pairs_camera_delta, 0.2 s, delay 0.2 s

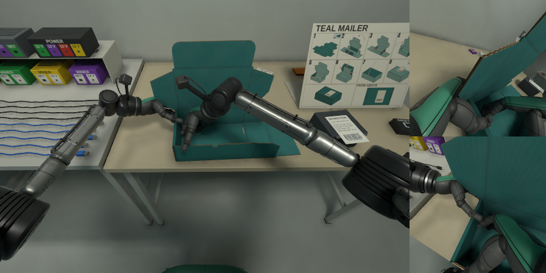R -63 6 576, -45 82 35, -12 -45 88, 96, tips 17 -15 122, 20 96 126, 4 106 125, -13 107 122, -28 104 102. L -77 -68 615, 83 53 14, -31 66 -69, 53, tips 26 -15 124, 21 -84 125, 4 -83 125, -12 -85 122, -27 -79 109. Base. Head 0 42. Camera 1279, 0 -64 -77

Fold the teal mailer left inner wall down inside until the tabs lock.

R: position x=-6 y=+1 z=+3 rotation rx=-0.3 ry=-3.4 rz=-0.3 grip=-10 thumb thumb_x=-6 thumb_y=+8 thumb_z=+1 index index_x=+4 index_y=-1 index_z=+1 ring ring_x=+0 ring_y=+0 ring_z=+0 little little_x=+0 little_y=+0 little_z=+0 | L: position x=+0 y=+7 z=+4 rotation rx=+0.3 ry=+0.4 rz=+0.7 grip=-1 thumb thumb_x=-11 thumb_y=+2 thumb_z=+0 index index_x=+0 index_y=+4 index_z=+0 middle middle_x=+0 middle_y=+2 middle_z=+0 ring ring_x=+0 ring_y=+0 ring_z=+0 little little_x=+0 little_y=+0 little_z=+0 | base forward=+0 left=+0 turn_left=+0.0 | head pan=+0.1 tilt=+0.0
